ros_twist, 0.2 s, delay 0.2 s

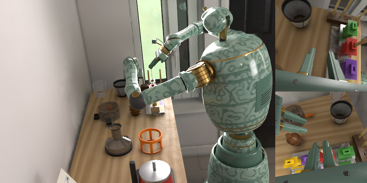R 552 94 240, 51 47 -72, 69 -72 1, 9. L 589 208 176, 41 -46 -79, -74 -67 0, 27. Base. Camera -739 1445 1040, 65 -61 -46, -72 -69 -10

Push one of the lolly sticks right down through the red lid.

right_twist: {linear: {x: -0.002, y: -0.001, z: -0.115}, angular: {x: 0.00, y: 0.00, z: 0.00}}
right_gripper: {position: 0.008}
left_twist: {linear: {x: 0.000, y: 0.000, z: 0.000}, angular: {x: 0.00, y: 0.00, z: 0.00}}
left_gripper: {position: 0.027}
cmd_vel: {linear: {x: 0.000, y: 0.000}, angular: {z: 0.00}}
